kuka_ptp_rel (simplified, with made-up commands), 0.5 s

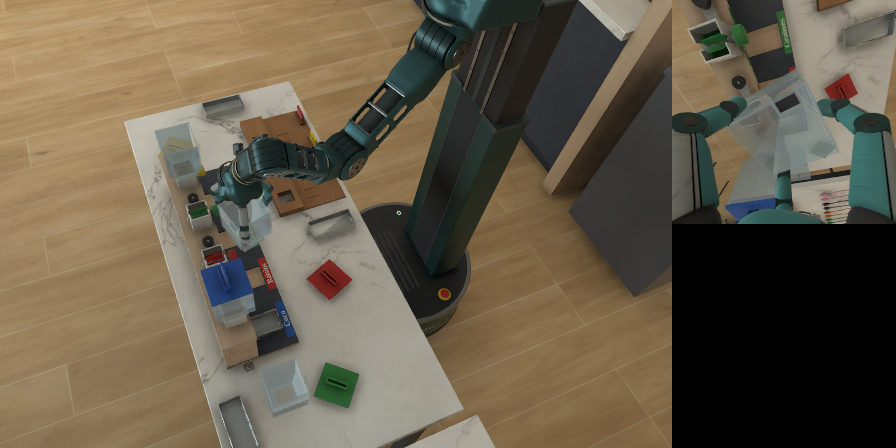R joints -21 53 81 -38 -110 -136, 605 131 288, 0 0 -100, -72 70 0, 92, tips 0 -57 153, 44 25 152, -48 28 152. Torso joints 644. Base. Camera 747 850 1347, -26 -49 -83, -92 38 6

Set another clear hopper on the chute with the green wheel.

PTP_REL {A1 10.09, A2 12.29, A3 -21.90, A4 1.78, A5 7.73, A6 5.82}
GRIP(76.8)
